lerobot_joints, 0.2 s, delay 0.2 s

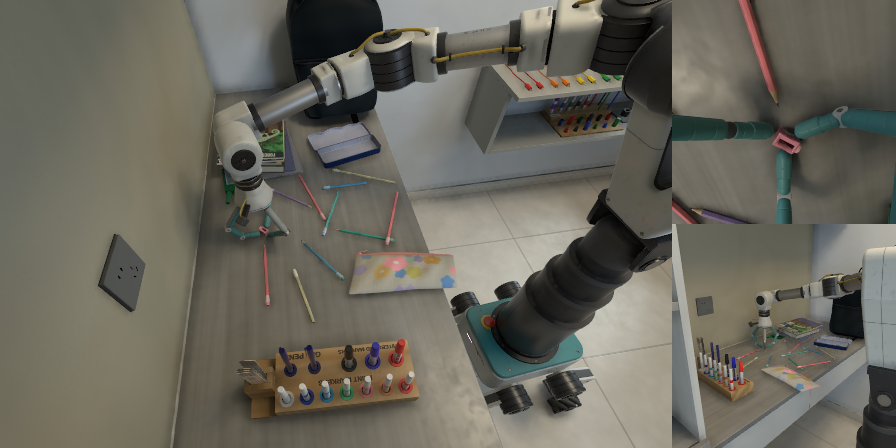R joints 76 35 -81 47 -100 79 -119, 699 -298 -18, 0 0 -100, 65 -76 0, 24, tips 0 -18 168, 16 9 167, -16 9 168. Torso joints 308. Base. Camera 622 250 697, -12 -60 -79, -97 23 -3
{"j1.pos": 76.4, "j2.pos": 35.0, "j3.pos": -81.4, "j4.pos": 46.5, "j5.pos": -99.7, "j6.pos": 78.6, "j7.pos": -119.1, "grip.pos": 14, "thumb_x.pos": 0.0, "thumb_y.pos": -18.4, "thumb_z.pos": 167.8, "index_x.pos": 16.2, "index_y.pos": 9.1, "index_z.pos": 167.5, "middle_x.pos": -15.5, "middle_y.pos": 9.2, "middle_z.pos": 167.7, "t1.pos": 308.0, "forward.pos": 0.0, "left.pos": 0.0, "turn_left.pos": 0.0}

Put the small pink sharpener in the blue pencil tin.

{"j1.pos": 76.4, "j2.pos": 35.0, "j3.pos": -81.4, "j4.pos": 46.6, "j5.pos": -99.7, "j6.pos": 78.6, "j7.pos": -119.1, "grip.pos": 5, "thumb_x.pos": 0.0, "thumb_y.pos": -9.8, "thumb_z.pos": 167.8, "index_x.pos": 8.8, "index_y.pos": 5.2, "index_z.pos": 167.5, "middle_x.pos": -7.8, "middle_y.pos": 5.2, "middle_z.pos": 167.7, "t1.pos": 308.0, "forward.pos": -0.1, "left.pos": 0.0, "turn_left.pos": 0.0}
